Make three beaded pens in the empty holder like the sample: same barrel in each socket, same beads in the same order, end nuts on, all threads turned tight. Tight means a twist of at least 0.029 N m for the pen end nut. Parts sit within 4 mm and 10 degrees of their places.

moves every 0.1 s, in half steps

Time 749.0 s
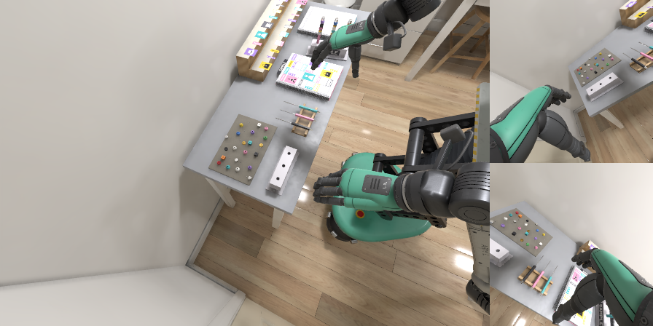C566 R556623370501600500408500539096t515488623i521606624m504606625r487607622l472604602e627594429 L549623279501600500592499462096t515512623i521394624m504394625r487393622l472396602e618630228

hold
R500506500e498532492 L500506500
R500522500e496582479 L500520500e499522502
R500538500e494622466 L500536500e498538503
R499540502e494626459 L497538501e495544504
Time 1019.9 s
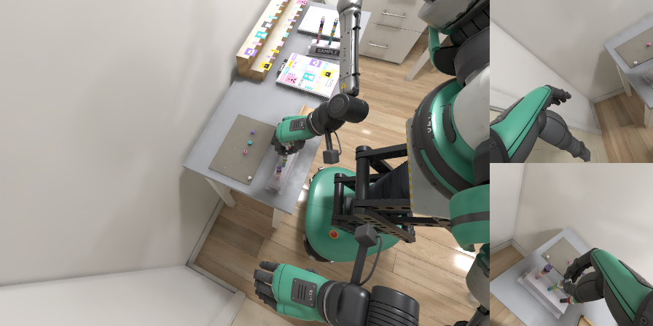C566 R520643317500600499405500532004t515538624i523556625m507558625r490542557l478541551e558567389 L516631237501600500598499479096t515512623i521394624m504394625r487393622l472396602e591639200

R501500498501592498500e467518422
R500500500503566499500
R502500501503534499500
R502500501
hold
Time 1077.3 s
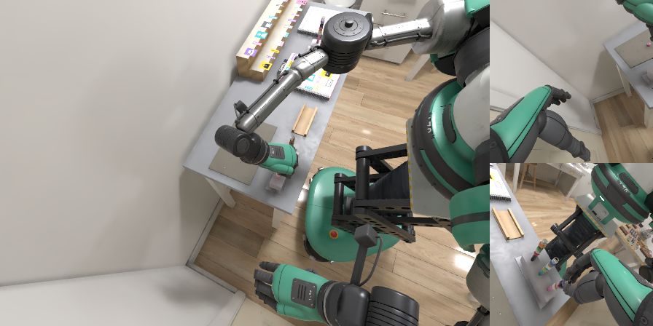C566 R514644305500600500600500501004t515537624i524555625m507557625r490540565l479539558e549590355 L516631237501600500598499479096t515512623i521394624m504394625r487393622l472396602e591639200

R501500503500600500500m499496498r500500497l501500497
R500498504500614500500t501510497i499495498m499495498r500500497
R501498503498618499500t501509497r500500497l501501498e520508623
R502498501498618499500i499494498l500500498
R503498502498618499500r500500497l500500498
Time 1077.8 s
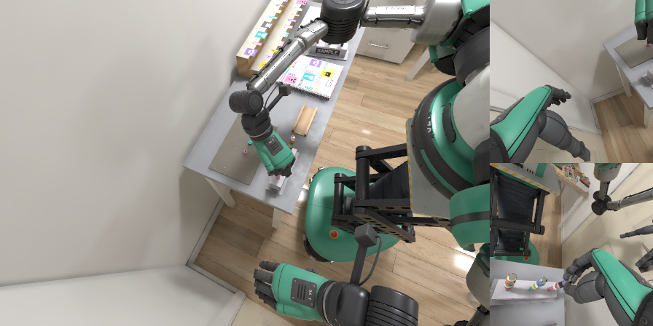C566 R514644306500600501556501417003t515538624i524554625m506557625r490540561l479540555e553592382 L515631237501600500598499479096t515512623i521394624m504394625r487393622l472396602e592639200

R503498502497616501500e543480604
R502498501497614501500r500501497l500501498
R503498499497606501500e534436560
R504498498500594500500
R504498498500584500500r500501499l500501498
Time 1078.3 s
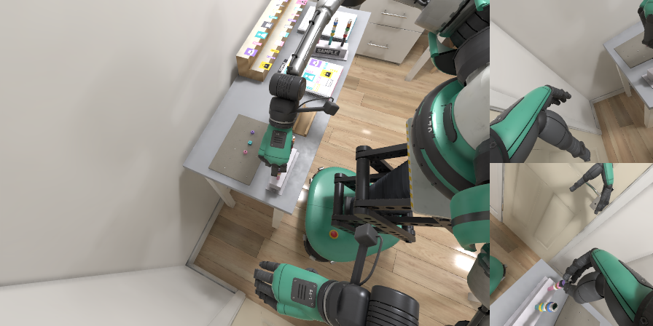C566 R515644306500600501468501405003t515538624i524554625m506557625r490541558l479540552e562581400 L516631237501600500598499479096t515512623i521394624m504394625r487393622l472396602e592639200

R502498497497578501500e512428500
R503500499497576501500e505432484
R503500499500574500500m500495498r499501499
R501498498501580498500
R501500498500594500500
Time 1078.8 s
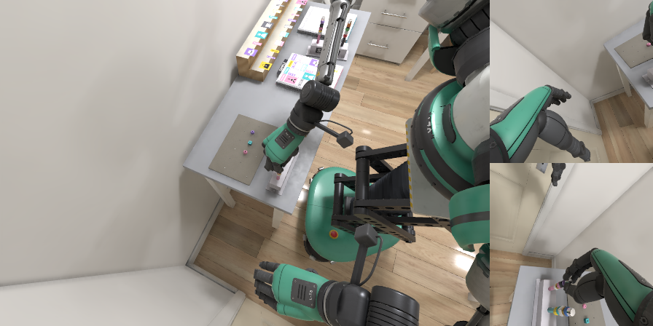C566 R515644306500600500415501447003t515538624i524554625m506557625r490542556l478541551e562568396 L516631237501600500598499479096t515512623i521394624m504394625r487393622l472396602e591639200

R498498499500606500500e470494440
R498498499500614500500e465494419
R498498496500616500500
R499502497500618500500e464510397
R499500497501612498500
